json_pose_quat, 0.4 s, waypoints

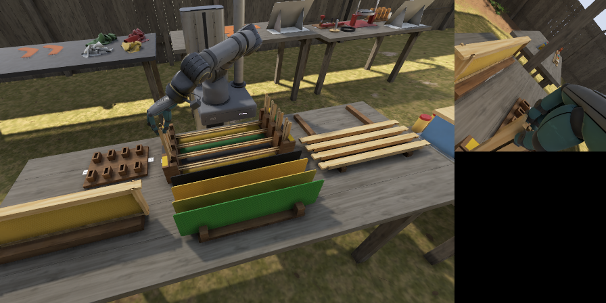R 479 -251 223, 0 -15 -99, 1 -99 15, 5, tips 12 31 105, 19 50 107, 3 49 107. Base. Camera 1029 -165 613, -71 16 -69, 24 97 -3
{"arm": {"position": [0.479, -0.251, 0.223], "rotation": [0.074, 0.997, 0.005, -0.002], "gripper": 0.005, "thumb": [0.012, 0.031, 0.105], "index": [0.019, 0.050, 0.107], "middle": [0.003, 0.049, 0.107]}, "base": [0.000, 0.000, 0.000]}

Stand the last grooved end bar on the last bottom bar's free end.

{"arm": {"position": [0.479, -0.251, 0.196], "rotation": [0.077, 0.997, 0.024, -0.008], "gripper": 0.000, "thumb": [0.012, 0.039, 0.103], "index": [0.018, 0.046, 0.106], "middle": [0.003, 0.044, 0.106]}}
